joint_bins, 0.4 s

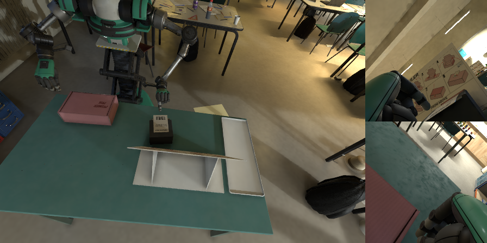R joints 56 42 -46 111 39 -77 38, 561 -128 932, 9 3 -100, 97 22 10, 0, tips 14 43 124, 21 53 126, 4 51 125, -12 51 122, -28 53 109. L joints 68 78 -107 109 -57 -68 139, 540 388 863, 85 17 -50, -49 -9 -86, 13, tips 15 -27 124, 15 -67 126, 6 -43 75, -10 -40 66, -21 -39 60. Torso joints 231. Base. Camera 1165 472 1557, -62 6 -78, -7 99 13

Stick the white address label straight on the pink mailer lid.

128 128 128 128 128 128 128 0 128 128 128 128 128 128 128 128 128 128 128 128 128 128 128 129 117 132 111 131 135 132 37 128 128 128 128 128 128 128 128 128 128 128 128 128 128 128 128 128 128 128
